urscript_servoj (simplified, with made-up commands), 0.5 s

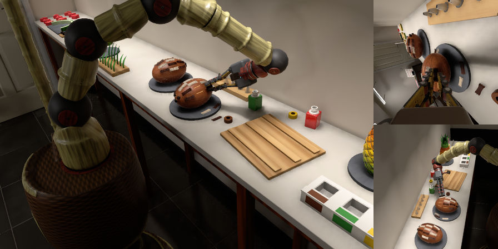R joints 15 28 35 68 39 100 -45, 556 38 953, -44 76 -48, 7 -51 -86, 11. Torso joints 126. Base. Camera 40 -921 1510, 31 77 -55, 89 -44 -11
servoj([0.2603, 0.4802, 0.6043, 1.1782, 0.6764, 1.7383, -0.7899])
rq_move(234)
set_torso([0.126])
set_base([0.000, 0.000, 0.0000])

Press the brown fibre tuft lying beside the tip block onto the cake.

servoj([0.2618, 0.4802, 0.6044, 1.1785, 0.6752, 1.7388, -0.7908])
rq_move(239)
set_base([0.000, 0.000, -0.0001])
